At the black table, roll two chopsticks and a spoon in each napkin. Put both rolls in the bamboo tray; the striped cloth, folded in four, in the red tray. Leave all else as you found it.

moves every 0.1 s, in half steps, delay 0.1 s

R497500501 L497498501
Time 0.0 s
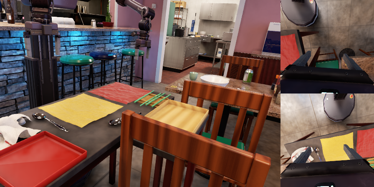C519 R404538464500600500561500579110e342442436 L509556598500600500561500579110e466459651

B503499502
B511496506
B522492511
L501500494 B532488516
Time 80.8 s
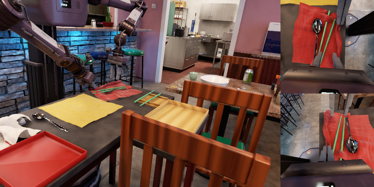C519 R445586518536571561586500449002e397497415 L470578535490599488421500562036e497477607

L498526477501522498500e514514453
L497528483501516498500
L497526492501508498500
L499518497
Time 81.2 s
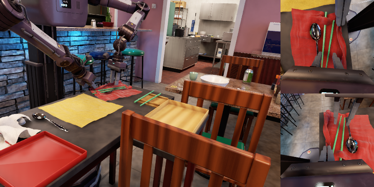C519 R445586518536571561586500449002e397497415 L470584529489599491432499574036e500480597

L498508499
hold
L499500502
hold
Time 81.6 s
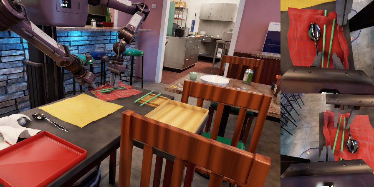C519 R445586518536571561586500449002e397497415 L470587529490599491433500574036e500481596

hold
L498500499
L498502499
L499506497
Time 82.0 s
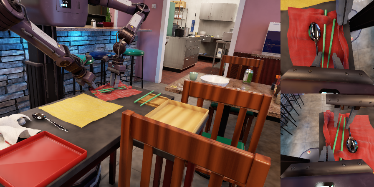C519 R445586518536571561586500449002e397497415 L470587529490599491433500574036e500482596

L499512497
L498514499
L498514499498502499500
L499512502
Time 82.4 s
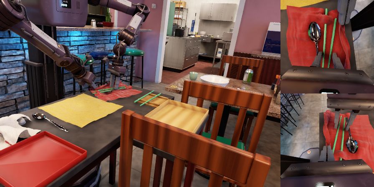C519 R445586518536571561586500449002e397497415 L470589528490599491433500574036e500483595

L500506500
hold
hold
L497498501
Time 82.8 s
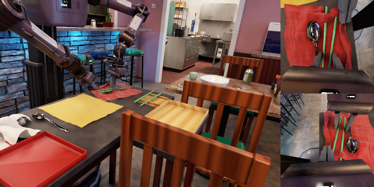C519 R445586518536571561586500449002e397497415 L471591528490599491433500575036e500483595

L497498501
L497498501500498500496
hold
hold
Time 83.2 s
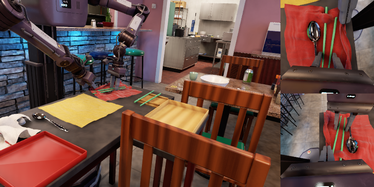C519 R445586518536571561586500449002e397497415 L470591529490599490433500574036e500483595

L498500499500502500496
L498500499500502500496
L497498501500500500496
L499498502500500500496
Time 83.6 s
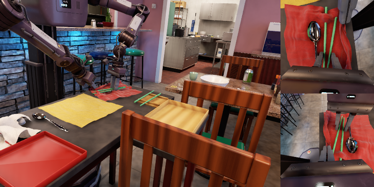C519 R445586518536571561586500449002e397497415 L470591528490599491433500575025e500484595

L499498502500500500496
L498500499500500500496
L498500499500500500496
L498500499500500500496
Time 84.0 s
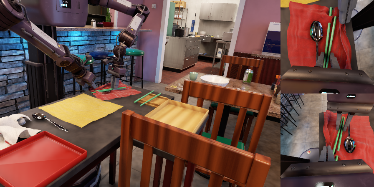C519 R445586518536571561586500449002e397497415 L470591528489599491433500575018e500483595

L499498502500498500496
hold
L498500499498500499496
hold
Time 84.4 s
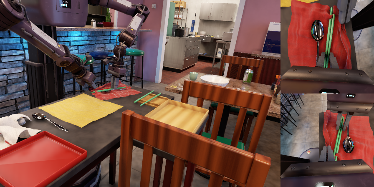C519 R445587518536571561586500449002e397497415 L470591529489599491433500574016e500483595

L498498499500498500496
hold
hold
hold
hold
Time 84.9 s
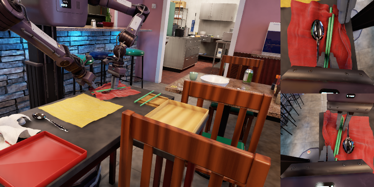C519 R445586518536571561586500449002e397497415 L470591529489599491433500575016e500483595

hold
hold
hold
hold
hold
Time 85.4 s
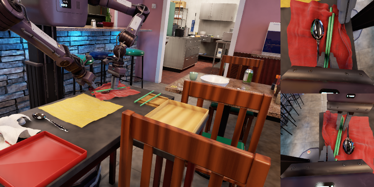C519 R445586518536571561586500449002e397497415 L470591529489599491433500575016e500483595

hold
hold
hold
hold
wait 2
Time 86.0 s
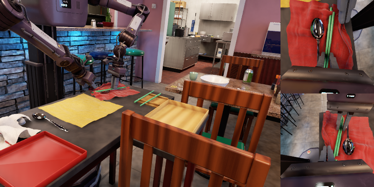C519 R445586518536571561586500449002e397497415 L470591529489599491434500575016e500483595

hold
hold
hold
hold
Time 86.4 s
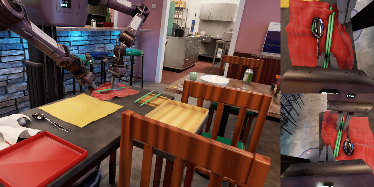C519 R445586518536571561586500449002e397497415 L470591529489599491434500575016e500483595

hold
hold
hold
hold
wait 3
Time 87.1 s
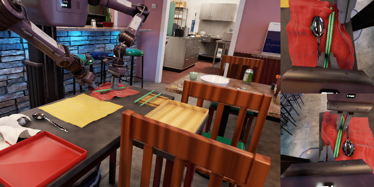C519 R445586518536571561586500449002e397497415 L470591529489599491433500575016e500483595

hold
hold
hold
hold
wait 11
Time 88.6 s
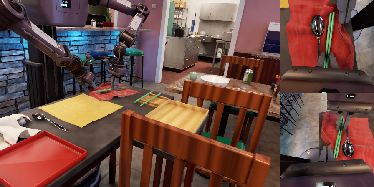C519 R445586518536571561586500449002e397497415 L470591529489599491434500575016e500483595

hold
hold
hold
hold
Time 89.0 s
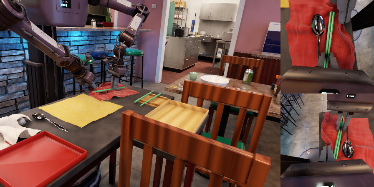C519 R445586518536571561586500449002e397497415 L470591529489599490433500575016e500483595

hold
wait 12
L502496501
L504494504
L511494510
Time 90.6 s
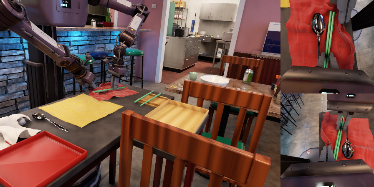C519 R445586518536571561586500449002e397497415 L471591529489599491433500575016e500483596

L513496513
L516498517
L515498519
L515498519500500500505
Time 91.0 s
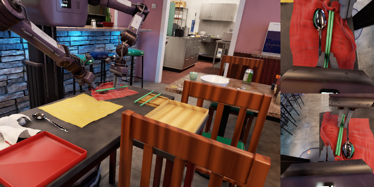C519 R445586518536571561586500449002e397497415 L474590531489599490433500574015e499482599

L515498519
L516498517
L516498517
L516498517
